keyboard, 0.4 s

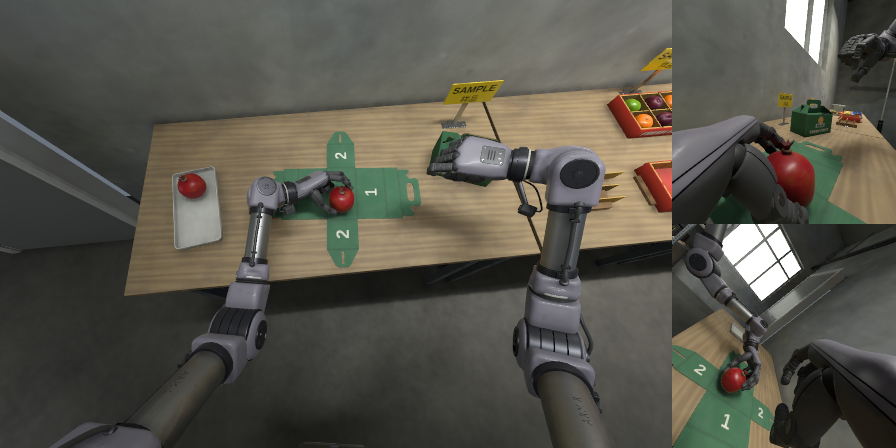R 229 523 325, -41 85 33, -88 -47 11, 13, tips 15 27 108, 23 66 110, 5 44 75, -11 40 67, -27 37 60. L 14 696 351, 74 64 -18, -50 36 -79, 68, tips 14 -3 125, 24 -85 125, 5 -86 125, -12 -43 56, -28 -40 50. Base. Head 3 69. Camera 744, 0 93 36, 100 0 0

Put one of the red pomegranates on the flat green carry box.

R> x1 L> f9 x6 thumb -1 16 0 index 1 -8 0 middle 0 -9 1
